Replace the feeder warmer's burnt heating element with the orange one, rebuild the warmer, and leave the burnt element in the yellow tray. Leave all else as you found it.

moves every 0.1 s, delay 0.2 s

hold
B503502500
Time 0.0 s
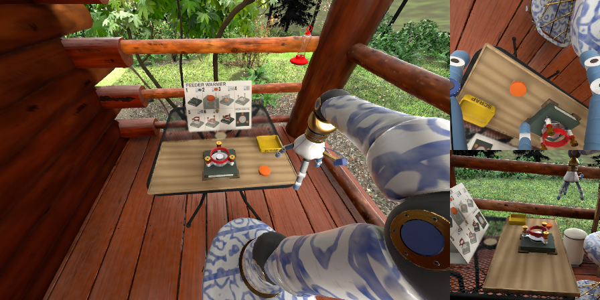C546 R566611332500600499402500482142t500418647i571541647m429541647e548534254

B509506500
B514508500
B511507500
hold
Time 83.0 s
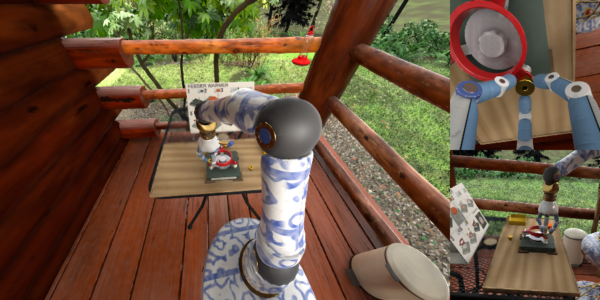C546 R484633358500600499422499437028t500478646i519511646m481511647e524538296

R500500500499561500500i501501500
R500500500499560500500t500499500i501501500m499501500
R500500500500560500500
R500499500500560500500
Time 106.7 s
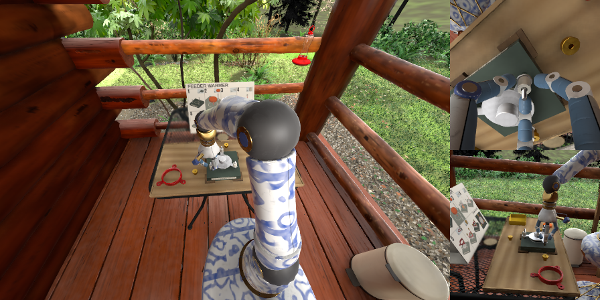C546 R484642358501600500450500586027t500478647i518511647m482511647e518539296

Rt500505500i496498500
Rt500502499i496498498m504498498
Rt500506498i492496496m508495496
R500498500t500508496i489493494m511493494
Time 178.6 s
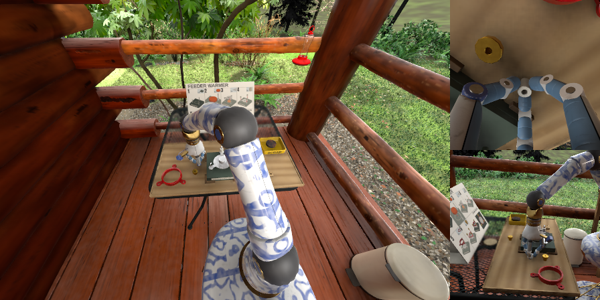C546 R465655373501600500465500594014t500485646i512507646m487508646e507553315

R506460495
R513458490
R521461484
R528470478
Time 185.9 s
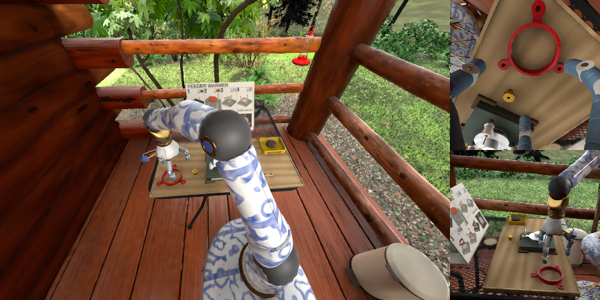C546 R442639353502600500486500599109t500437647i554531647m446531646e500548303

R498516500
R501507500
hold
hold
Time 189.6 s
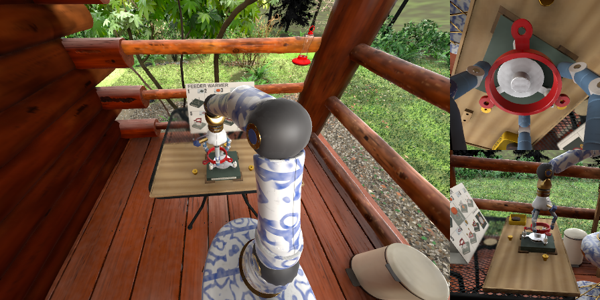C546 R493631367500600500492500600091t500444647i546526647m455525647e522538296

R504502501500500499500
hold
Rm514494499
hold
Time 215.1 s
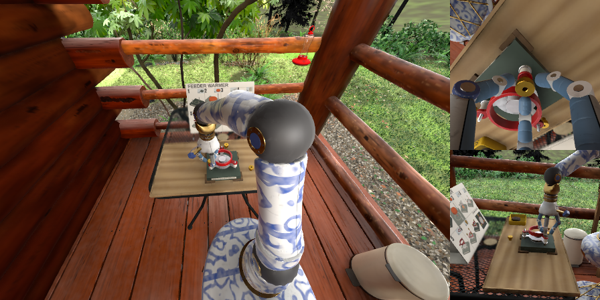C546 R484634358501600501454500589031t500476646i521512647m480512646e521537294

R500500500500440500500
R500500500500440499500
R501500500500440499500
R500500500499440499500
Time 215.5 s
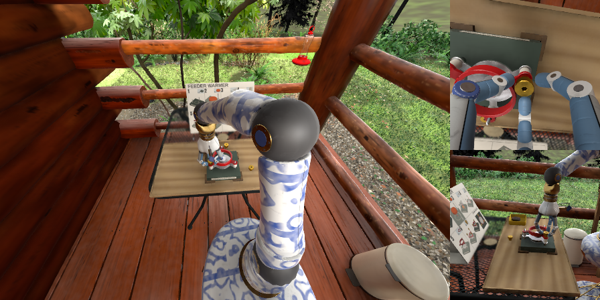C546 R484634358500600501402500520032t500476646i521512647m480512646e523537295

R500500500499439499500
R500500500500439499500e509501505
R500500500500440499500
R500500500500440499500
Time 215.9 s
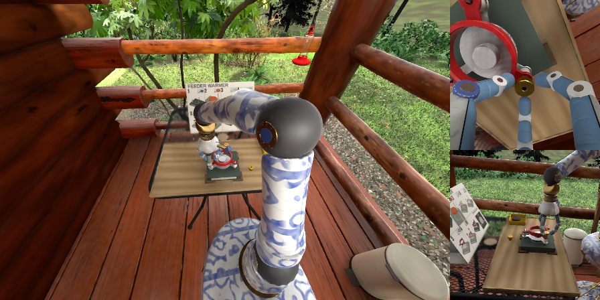C546 R484634358501600500424501435032t500476646i521512647m480512646e526538296

R500501500500440500500t500504500i496498499m502499500
R500501500500440500500t500505500i495497499m503498500
R500500500500447499500i495497500
R500500500500470499500t500505500i496498500m503498500
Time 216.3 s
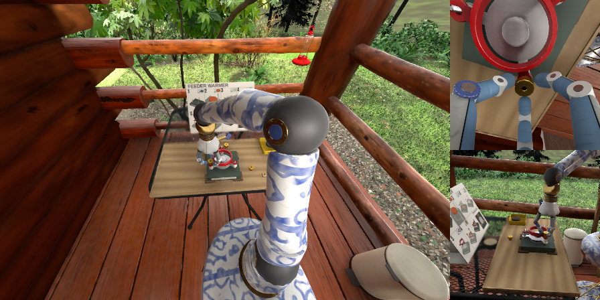C546 R484634358500600500503500400029t500478647i519511647m480511646e529538299

R500500500500490500500t500501500i501500500m504498500
hold
Rt500502499i499498499m501500500
Rt500506498i493495497m504498498
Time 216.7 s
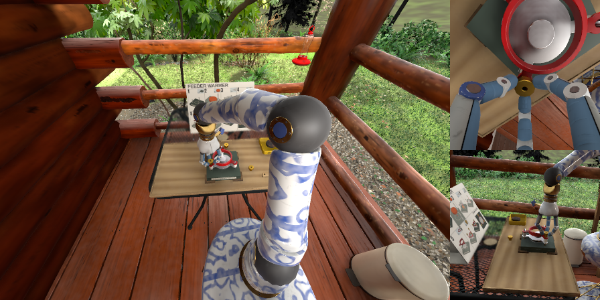C546 R484634358501600501541500409024t500480647i517511647m483509646e531539300

Rt500508497i490494496m506497497
Rt500508497i490494496m507496497
Rt500508497m507496497
Rm507496496
hold
Ri491493496
R500500500500507500500
R500500500500530500500
R500499500500551501500
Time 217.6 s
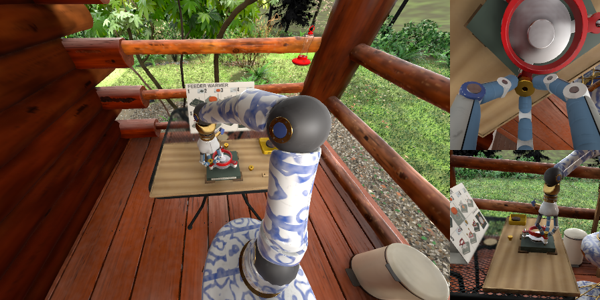C546 R484634358501600501537500407021t500481647i516510647m485509646e531539300

R500499500500559501500t500509496i490494495m507494496
R500500500500560501500t500510496i488494494m508493496
R500500500500560501500t500511495i487493493m509492495
R501499500500560501500
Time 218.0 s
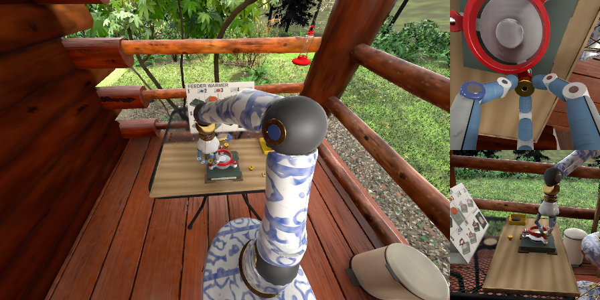C546 R484634358501600500468500405021t500481647i516510647m485509646e528538298

R500499500500560500500m510492494
R500499499500560500500
R500499499501561501500
R500499500501561501500
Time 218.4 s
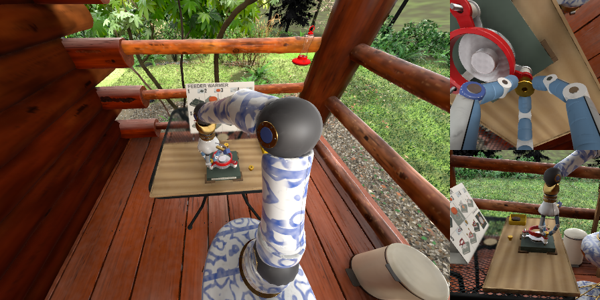C546 R484634358501600500403501476020t500482647i515510646m484509646e525538296

R500499500500560501500
R500499500500560501500
R500499499500560501500i489491494
R500499499500561501500
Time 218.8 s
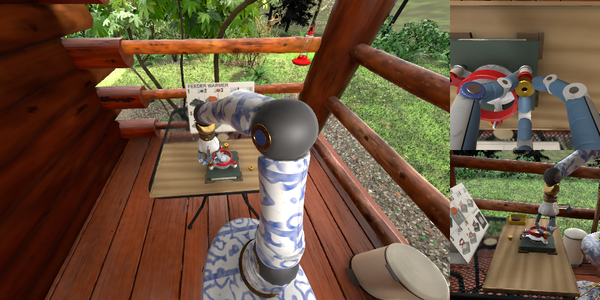C546 R484634358501600500421500561020t500482647i515511646m484509646e523538295

R500499499500561501500
R500499499500560501500
R500499499500560501500
R500499499500560500500
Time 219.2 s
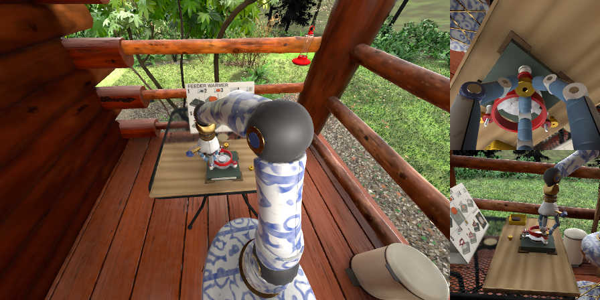C546 R484634358500600500488500599021t500482646i515510646m484509646e521537294

R500499499501560500500
R500499499501561501500
R500499499500561501500
R500499499500560501500t500506497i492494496m507494496
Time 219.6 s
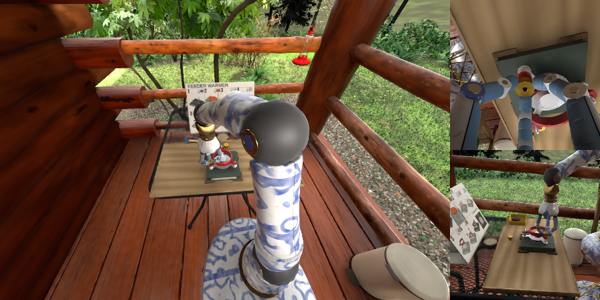C546 R484634358501600501570499572021t500482646i515510647m484510646e519537293

R500499499500560500500t500502499i498499499m501499499
R500499499500546500500t500499500i500501500m499500500
R500498500500501500500t500499500i501501500m498501500
R500498500500460500500t500498500i501501500m498501500
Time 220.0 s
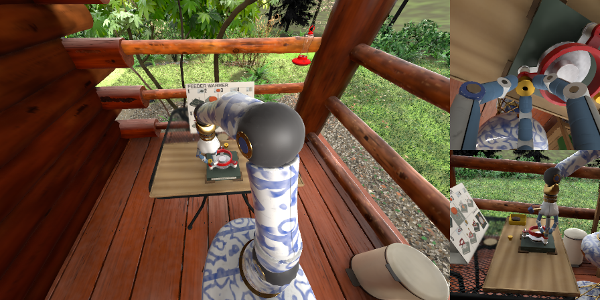C546 R484634358501600500599499487023t500481647i517510647m484510646e517537292

R500499500500442499500t500498500i501501500m497501500
R500499500500439499500t500497499i502501499
R500499500500440499500
R500500500500440499500t500498500i502500500
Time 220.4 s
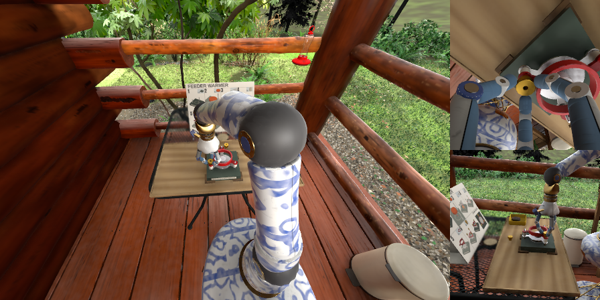C546 R484634358501600500589499546027t500479647i518512647m482511646e518537292

R500500500499439499500m499501500
R501500500499439499500
R501500500500440500500m499501501
R500500500500440500500
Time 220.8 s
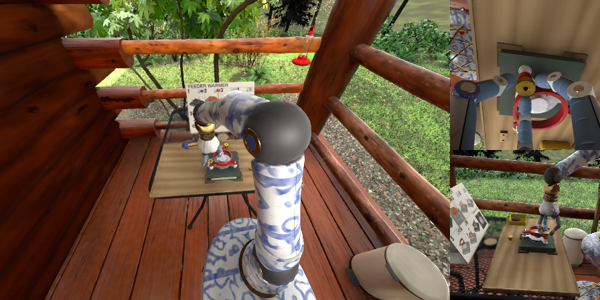C546 R484634358501600500508499600031t500476647i520512647m480512646e520537293

R500500500499440499500
R500500500499440499500
R500500500500440499500
R500500500500440499500
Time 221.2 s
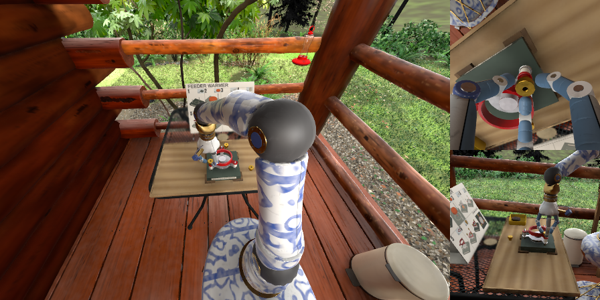C546 R484634358501600500436500576032t500476647i520512647m479512647e522537294

R500500500500439499500
R501500501500439499500
R500500500500440499500
R500500500499440499500
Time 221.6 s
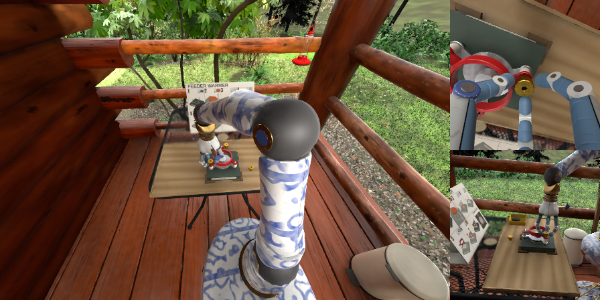C546 R484634358501600501400501497032t500476647i520512647m479512647e524537295

R500499500499440499500
R500500500500440499500
R500501500500440500500e510501505
R500501500500440499500t500504500i496497500m504497500
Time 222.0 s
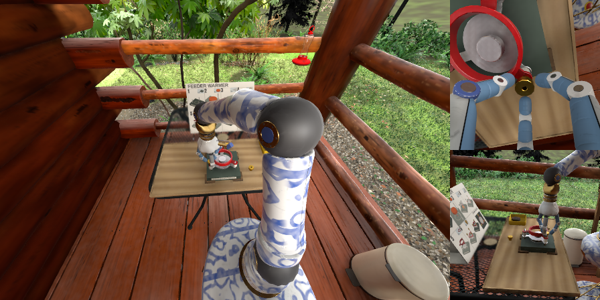C546 R484634358501600500449501414032t500476647i520512647m479512647e527538297

R501501500500440499500t500505500i495497500m505497500
R500500499500447500500t500505500i495497500m505497500
R500500500500469500500t500501500
Rt500504498i495497497m505497497
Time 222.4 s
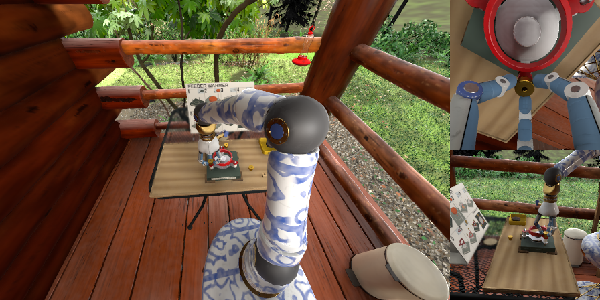C546 R484634358501600501524500403025t500479647i517510647m483510647e530539299

Rt500508496i491494494m510495494
hold
R500499500500507500500t500506497i492494496m508497496
R500499500500530500500
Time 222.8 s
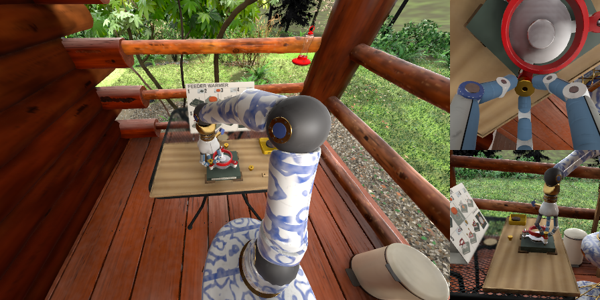C546 R484635358501600501540500408021t500481646i516510646m484508646e531539300

R500499500500551501500i492495496
R500499500500559501500t500506497i491495495m508496496
R501499500500560501500t500508497i489494495m509495496
R501499500500560501500i488493494m511495495
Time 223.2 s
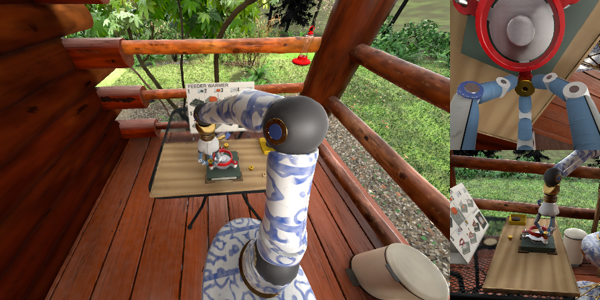C546 R484635358500600500479500402021t500481646i516509646m484509646e528538298

R501499499500560500500t500509497
R500499499500561500500m511494494
R500499499500561501500
R500499499500560501500
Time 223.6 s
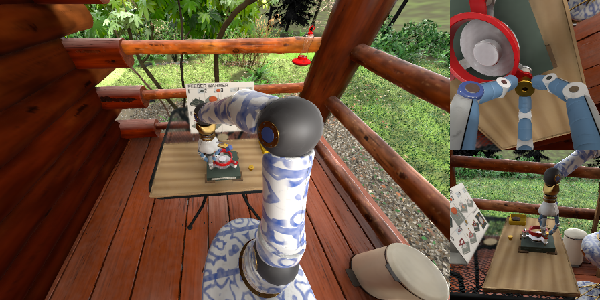C546 R484635358501600500416501446021t500481646i516509646m484509646e526538297

R500499499500560501500
R500499499500560501500
R500499499500560501500
R500499499500561500500
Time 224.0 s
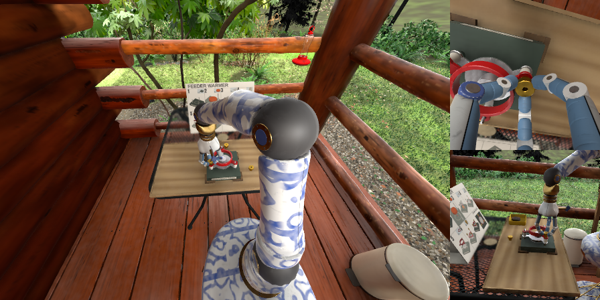C546 R484635358500600500409500542021t500481646i516509646m484509646e523538295

R500499499500561500500
R500499499501560501500
R500498499501560501500
R500498499500560501500
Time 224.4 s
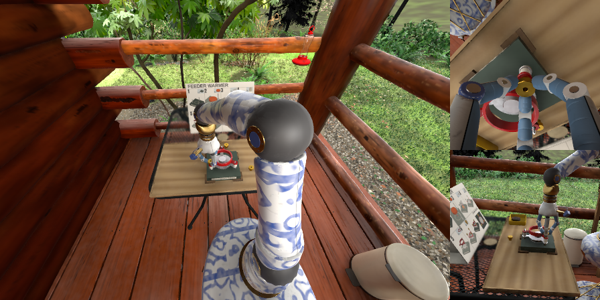C546 R484635358501600500477500597021t500482646i516510646m484509646e521537294

R500499500500560501500
R500499500501561501500
R500499500501561501500m511495494
R500499500500560500500
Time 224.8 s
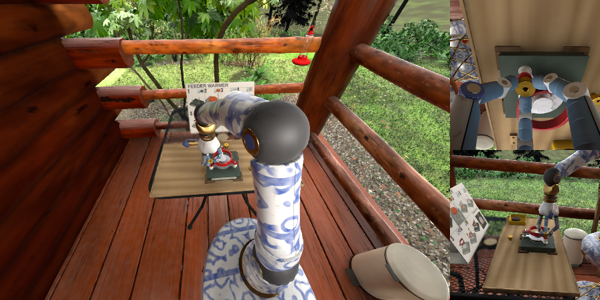C546 R484635358500600500552500585021t500482646i516509646m484510646e520537293

R500498500500560500500
R500498500500560501500
R500499500501560501500
R500499500501561500500t500508496i486494493m510494495
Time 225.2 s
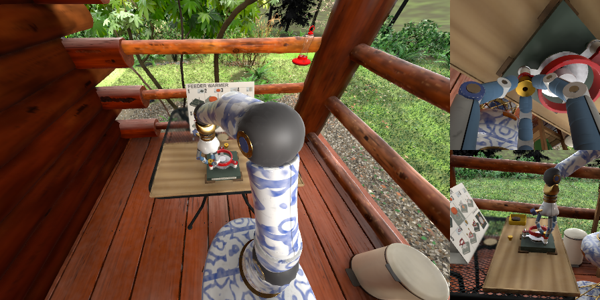C546 R484635358501600500599499513021t500482646i516509647m485510646e518537292

R500498500500556500500
R500499500500540500500
R501499500500525500500
R501498500500519500500t500506497i489496495m507495497
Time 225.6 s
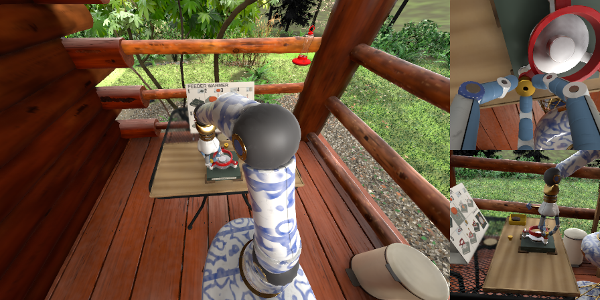C546 R484635358501600500576500435021t500481646i517509647m485510646e516537291

R501498500500518500500
R501499499500517500500e489501494
R500500499500517500500t500505498i490499496m506494497e474503488
R499499499500514500500m506493496e474504488
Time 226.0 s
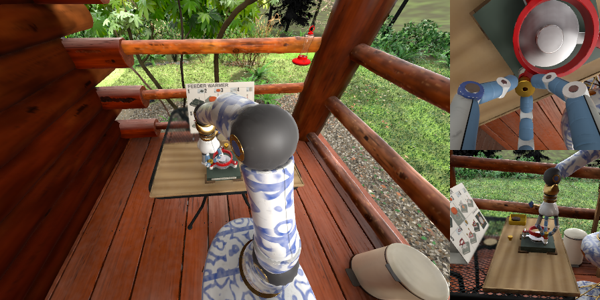C546 R484635358501600500554500416021t500481646i516508646m485511646e515538291

Rt500506498i488501496m506491496
Rt500507497i486500494m507490495
R500499499500500500500t500508496i485500493m508489494
hold
